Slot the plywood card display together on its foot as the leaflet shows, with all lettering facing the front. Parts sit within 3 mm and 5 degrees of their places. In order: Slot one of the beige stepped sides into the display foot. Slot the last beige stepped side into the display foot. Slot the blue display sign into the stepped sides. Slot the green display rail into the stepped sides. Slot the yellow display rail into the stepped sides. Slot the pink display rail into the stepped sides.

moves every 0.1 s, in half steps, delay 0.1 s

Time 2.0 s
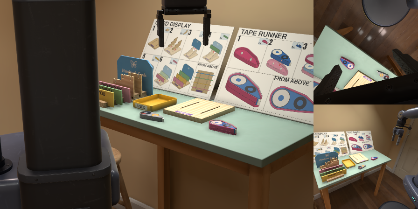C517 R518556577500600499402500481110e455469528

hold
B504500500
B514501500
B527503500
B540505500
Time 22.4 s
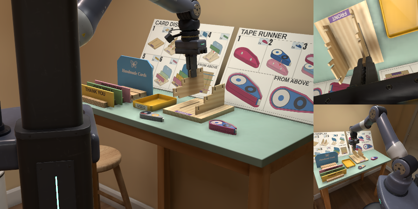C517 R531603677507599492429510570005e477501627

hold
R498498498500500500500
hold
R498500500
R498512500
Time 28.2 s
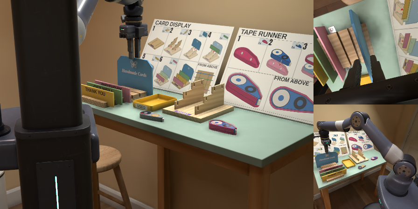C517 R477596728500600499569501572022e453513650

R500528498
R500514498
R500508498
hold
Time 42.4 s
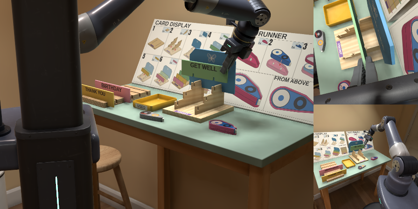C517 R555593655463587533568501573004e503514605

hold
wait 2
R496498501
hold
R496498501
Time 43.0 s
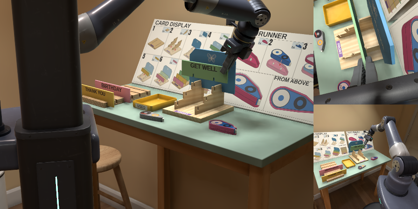C517 R555593655463587534569501573004e502514605

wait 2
R498498500
R498504500
R500516500500500502500
R500522500
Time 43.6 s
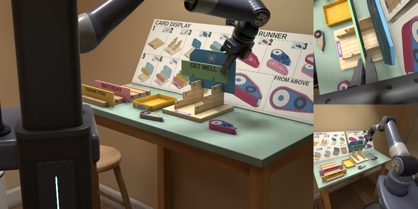C517 R555593655463587534569501573004e502514605

R500520500
R498516500
R496516499
R496518499
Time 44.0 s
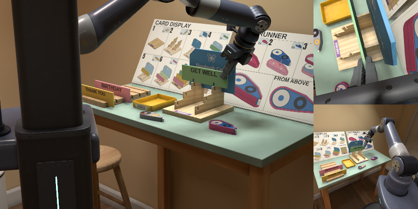C517 R555598655462586534568501573004e504517605

R498520498
R500520500
R498520500
R498516500
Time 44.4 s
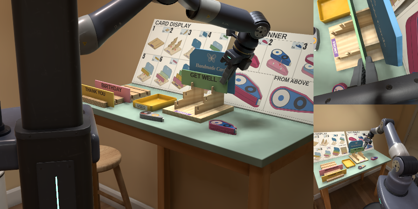C517 R555602655462586534568501573004e505518606

R498508498
R498504498
hold
hold
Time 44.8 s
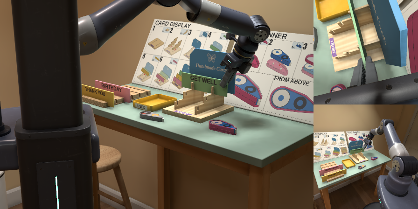C517 R555604655462586534569501573004e505519606

R498502500498500498518
hold
hold
hold
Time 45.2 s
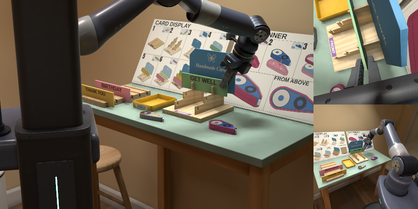C517 R555605655463586534569501573017e505520606

R498498498
hold
R498488498
R498470500
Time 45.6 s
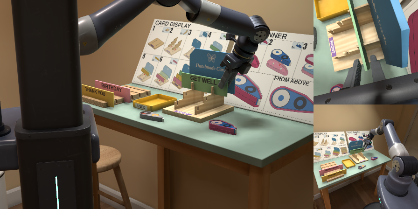C517 R555605655463587533569501573022e505519606

R494456501
R488450500
R472456501498500498500
R450466505495500497500
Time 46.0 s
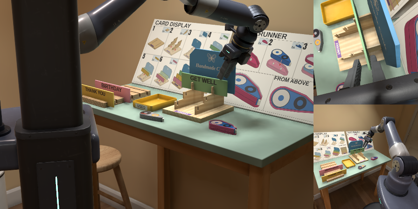C517 R554596655463587533569501573022e503515605

R427478511492500491500
R408486518487500486500
R395494526483500485500
R392500531481500481500
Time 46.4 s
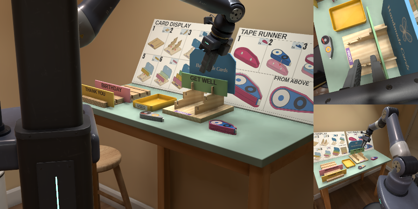C517 R537592658470592527569501573022e491500606

R389504537480500479519
R391504539478500477500
R389508541478500477500
R390510543480502479500
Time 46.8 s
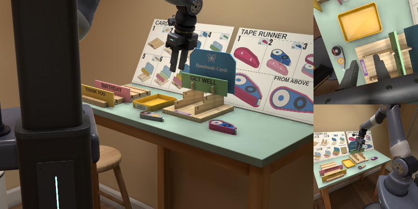C517 R513593666486598512569501572038e472488611

R392512543483502483500
R392512545485500484500
R392514545490500490500
R390514545495500497500
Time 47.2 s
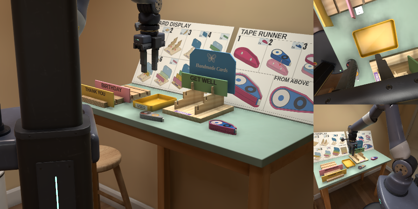C517 R489596675499600500569500572041e457484618

R388516544
R388518544
R389520541
R389522539
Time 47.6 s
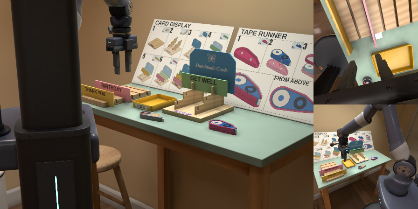C517 R465600685501600498569501572041e447484624

R403522535
R417522526
R434522519
R458522513
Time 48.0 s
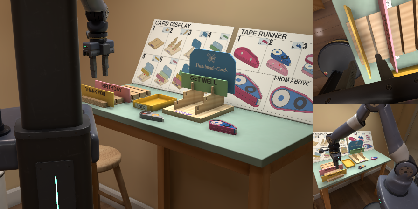C517 R445605691501600498569501572041e438487630

R477518506
R490508502
hold
hold
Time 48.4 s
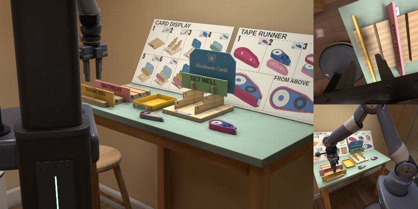C517 R440608693500600499569501572041e435489633

hold
hold
hold
R504500497
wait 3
R507516491500500500481
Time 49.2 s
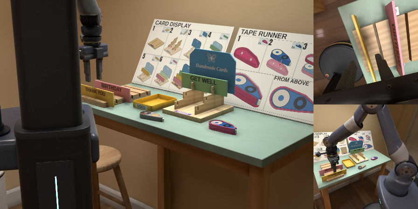C517 R441608693500600499569501572041e435489633

R512536488
R510546490
R504546497502500500500
R500538498
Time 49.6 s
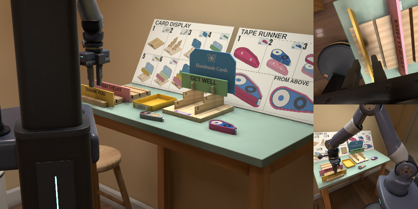C517 R442614691500600499569501572022e436492636

R500528498
R500516498
R500508500
hold
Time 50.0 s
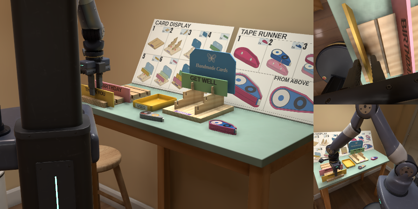C517 R442621691500600499569500572022e437495640

R502500498
R502500498500500500478
hold
hold
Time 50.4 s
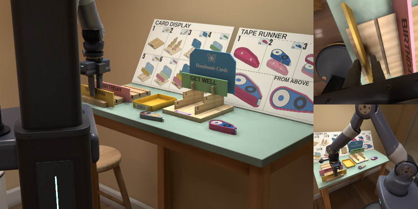C517 R442622691500600499569500572020e437495640

R500498498
hold
hold
hold
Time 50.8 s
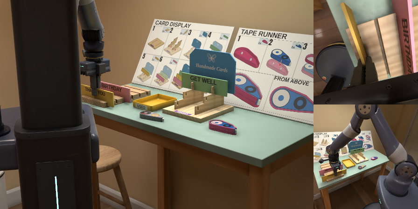C517 R442622691500600499569500572004e437495640

hold
R500482498
R502466498
R506454497
R511450496
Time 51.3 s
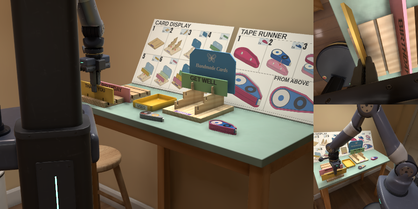C517 R442617691500600499569500572004e437493638

R533452490
R556458482
R579460474
R594460470
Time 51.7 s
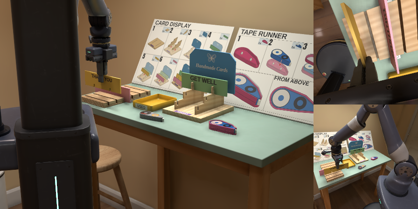C517 R451607689500600499569501572004e439488631

R606462466
R610464465
R614468464
R613470462
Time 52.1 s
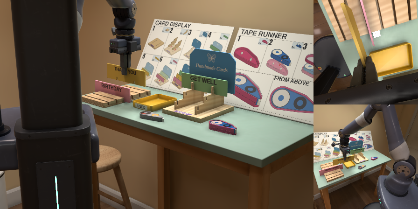C517 R474599682500600499569501572004e449485624

R617474460500498500500
R613480458
R615486458
R612492456
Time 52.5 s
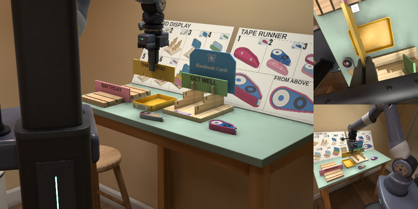C517 R499595674499600500569501573004e459485619

R610502457
R604508458
R587516463
R572520467
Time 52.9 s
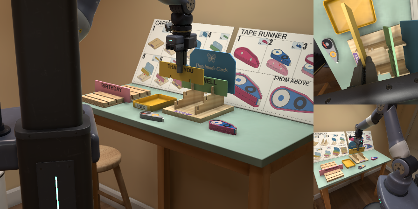C517 R523595665499600500569501573004e471489616

R549522479
R532522486
R513514494
hold
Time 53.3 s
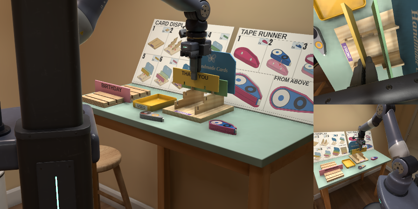C517 R533600661499600499569501573004e478494616

hold
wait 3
R496500501
hold
hold
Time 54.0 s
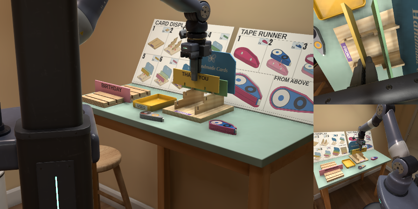C517 R532601661499600499569501573004e479495616

hold
R501508496
R501520494
R501522496
R500516498
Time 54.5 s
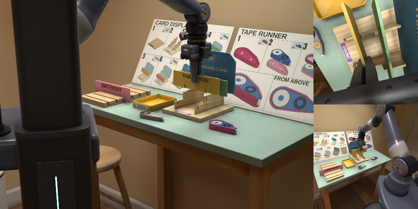C517 R533603661499600499569501573004e479495616

R500514498
R500518498
R500520500
R498522498
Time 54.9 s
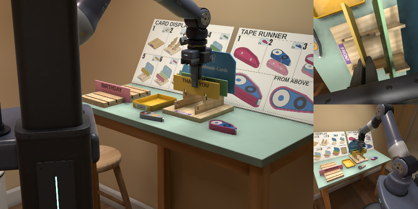C517 R533607660499600499569501573004e481497617

R498520498
R498518500
R498512500
R498508498
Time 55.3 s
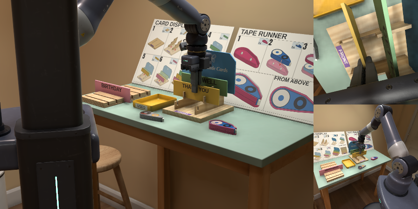C517 R533612660499600499569501573004e482499619

R500502498
hold
R498502498500500500500
hold
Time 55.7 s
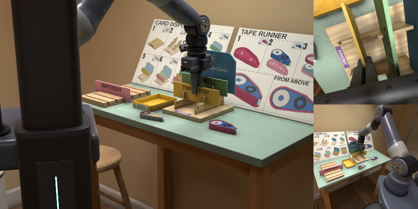C517 R533612660500600499569501573004e482500619

hold
R500502498500500500518
hold
hold
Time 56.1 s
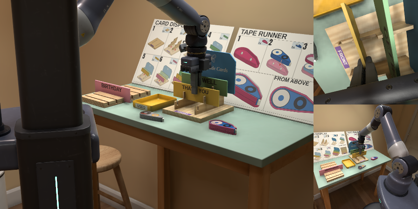C517 R533612660500600499569500573005e482499619

hold
R498496500
R498480500
R498464500
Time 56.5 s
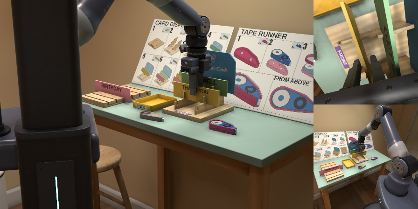C517 R533613660500600499569501573022e482500619

R496454501
R489454504
R472462515
R454472528
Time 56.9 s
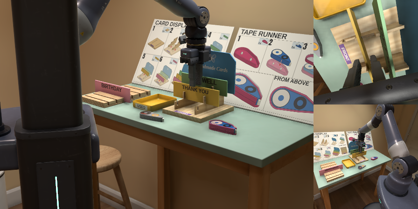C517 R532604661500600499569500573022e479495617

R434478540
R421480546
R408482552
R402486557500500500519
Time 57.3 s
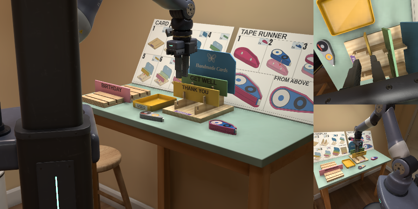C517 R519599669500600499569500573022e471491619

R398492558
R396496558
R398498558
R397502560
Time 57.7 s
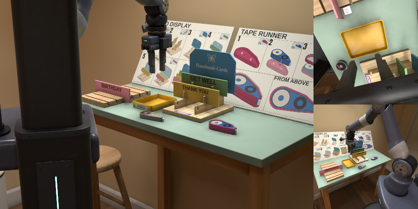C517 R497597681501600499569500573041e460488623

R399508560500502502500
R399514560
R407518559
R410522556
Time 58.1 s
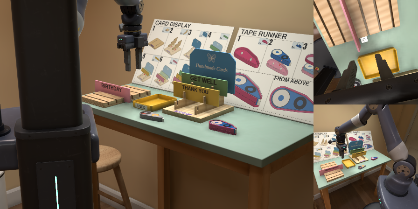C517 R475599694500600499569501572041e451490630

R425524547
R440526539
R458526528
R474524517502500500500
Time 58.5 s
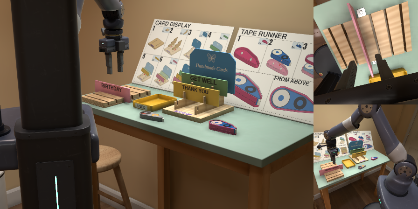C517 R458604705500600498569501572041e444495638

R489514506
hold
hold
hold
hold
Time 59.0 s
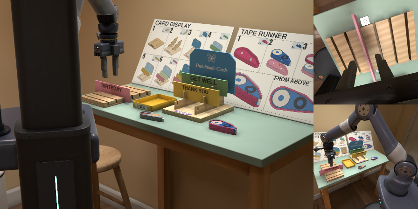C517 R455608707501600499569500572041e442497641

R502500498
R504500497
hold
hold
R500498498
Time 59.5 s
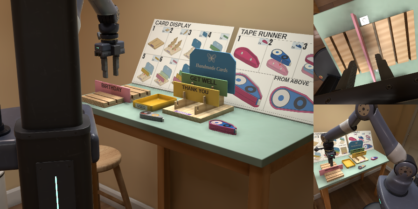C517 R455608707501600499569500572041e442497641

hold
R501508496500500500481
R505526491
R507540491
R505546495
R502544498
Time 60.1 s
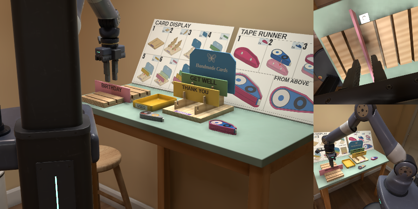C517 R456613706500600499569500572022e443499642

R500534498
R500522498
R500510498
R502504498
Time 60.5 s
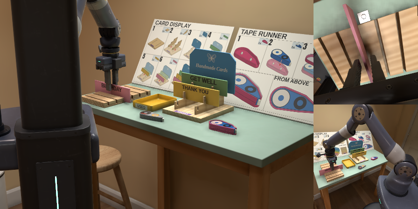C517 R456621706500600499569500572022e444503646

hold
hold
R500498498500500502478
hold
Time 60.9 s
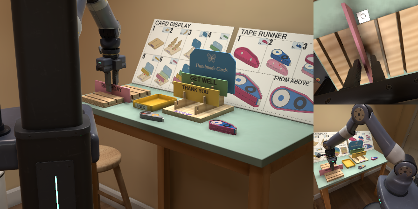C517 R456621705500600499569500572022e444503646

hold
hold
hold
hold
